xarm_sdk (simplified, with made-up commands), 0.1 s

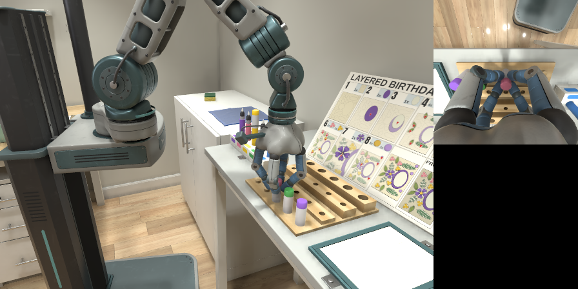R 457 -235 53, 0 0 -100, 52 85 0, 15, tips 0 -17 156, 18 0 157, 0 17 157, -16 0 157. Base. Camera 255 -813 406, 9 92 -38, 99 -11 -3
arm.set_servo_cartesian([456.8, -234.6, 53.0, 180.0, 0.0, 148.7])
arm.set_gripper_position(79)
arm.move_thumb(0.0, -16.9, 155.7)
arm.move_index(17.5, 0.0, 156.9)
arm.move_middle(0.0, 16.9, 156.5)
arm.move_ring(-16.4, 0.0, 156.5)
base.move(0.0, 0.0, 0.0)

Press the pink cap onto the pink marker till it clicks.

arm.set_servo_cartesian([456.0, -234.0, 58.9, 180.0, 0.0, 148.7])
arm.set_gripper_position(0)
arm.move_thumb(0.0, 4.1, 142.6)
arm.move_index(-17.9, 0.0, 132.2)
arm.move_middle(0.0, -17.3, 131.9)
arm.move_ring(17.6, 0.0, 132.1)
base.move(0.1, 0.1, 0.0)
